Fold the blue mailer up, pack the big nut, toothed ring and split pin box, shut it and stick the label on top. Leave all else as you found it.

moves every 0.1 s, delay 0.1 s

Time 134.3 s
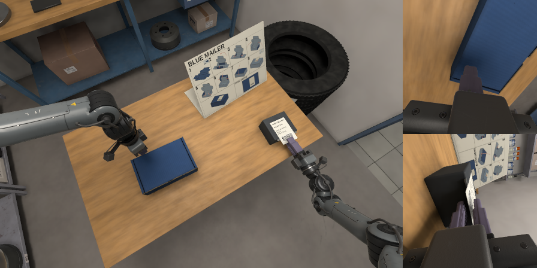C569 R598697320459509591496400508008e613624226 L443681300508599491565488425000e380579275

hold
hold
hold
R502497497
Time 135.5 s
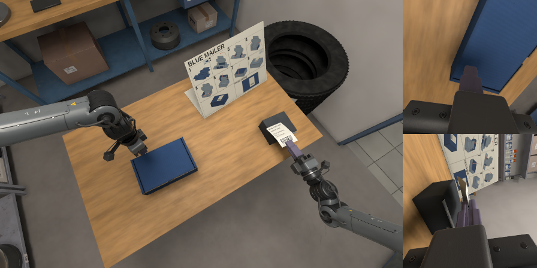C569 R586682311460509591496400508000e628607223 L443681300508599491565488425000e380579275

R431498487e487513510
R432498487499499500500e483517513
R433498487e480519512
R433498487e476523511
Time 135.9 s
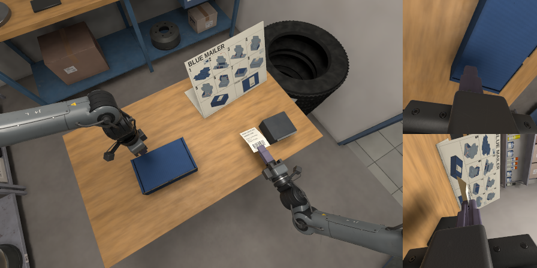C569 R556681306458511590496401510000e623613227 L443681300508599491565488425000e380580275

R432498487500499500500e471525511
R432498487e467527511
R433498487499499499500e463527509
R433498487e459527507
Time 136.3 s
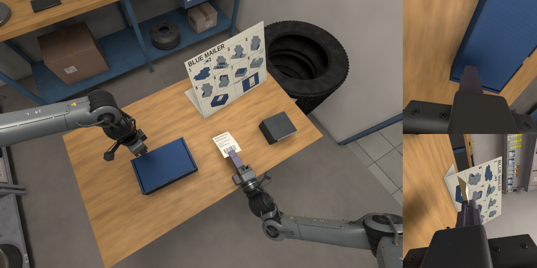C569 R526680300458511590495401510000e610624232 L443681300508599491565488425000e380579275

R433498487e454527505
R433498487499500500500e451526502
R433497487e448523499
R433497486499499500500e446520497
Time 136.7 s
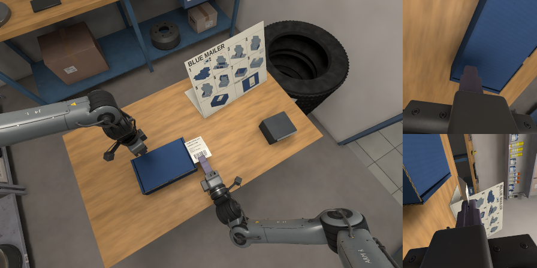C569 R493679293457513589495401512000e585638234 L443681300508599491565488425000e380579275

R436499487e446516495
R456507489
R477512491
R493510494
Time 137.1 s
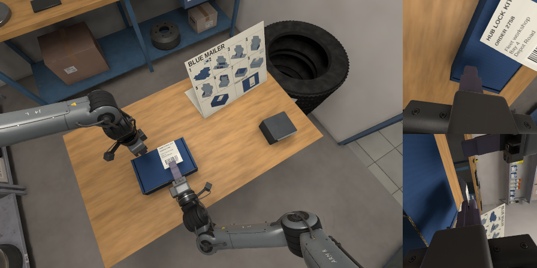C569 R470680288457513589495401512000e566643231 L443681300507599491565488425000e381580275

hold
hold
hold
hold
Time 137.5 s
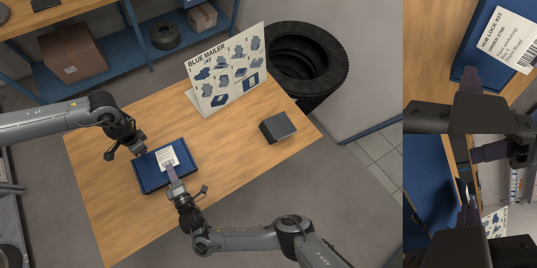C569 R469682287457513589494401512000e566644230 L443681300508599491565488425000e380580275

hold
R501500500
hold
hold
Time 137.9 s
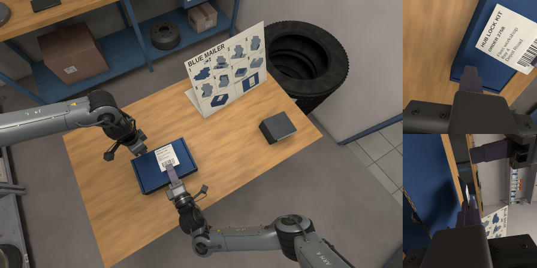C569 R469682287456514589494401512000e566644230 L443681300508599491565488425000e380580275

hold
R499503499
R498507497
R499511496
